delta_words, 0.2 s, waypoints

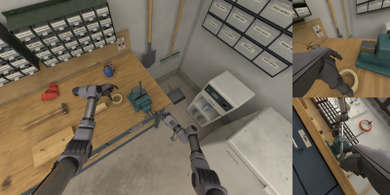R 123 873 297, -33 59 74, -64 -72 29, 0, tips 33 78 94, 27 111 121, 5 40 64, -11 38 59, -27 36 54. L -240 768 428, 34 94 -7, -21 0 -98, 64, tips 15 7 124, 25 -99 126, 5 -44 74, -11 -40 66, -27 -37 59. Base. Camera 1768, 0 89 46, 100 0 0

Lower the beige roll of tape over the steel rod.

R left 1 down 4 near 3 tipright 1t500500500i499493502m500500500r500500500l500500501 L near 1 tipaway 0 close 1t500500500i500500500m500500499r500500499l500499500 B500500500
